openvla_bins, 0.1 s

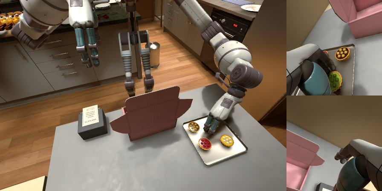R -167 -157 470, 5 69 72, 13 71 -69, 119, tips 21 -14 152, 30 130 154, 6 130 155. L 337 134 659, 6 69 72, 66 -57 50, 72, tips 21 -12 153, 29 -104 155, 6 -104 154. Base. Camera 610, -6 -69 -72

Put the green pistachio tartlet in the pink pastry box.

128 128 128 128 128 128 255 128 128 128 128 128 128 128 128 128 128 127 128 128 128 128 136 128 125 128 128 131 128 128 130 128 128 128 128
